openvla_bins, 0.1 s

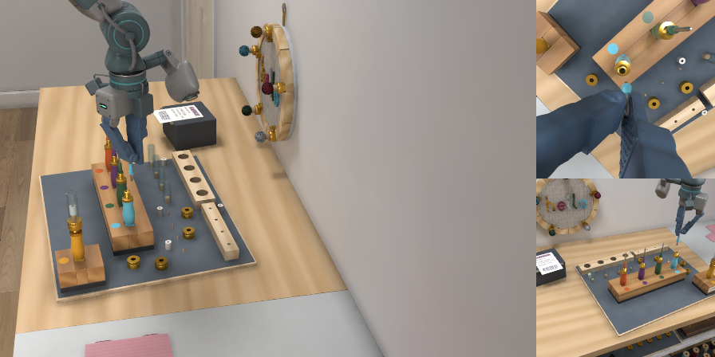R -250 -40 1266, -3 86 50, 60 -38 70, 2. Base. Camera 822, 4 -86 -51

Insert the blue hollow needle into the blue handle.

126 129 128 128 128 128 0 128 128 128
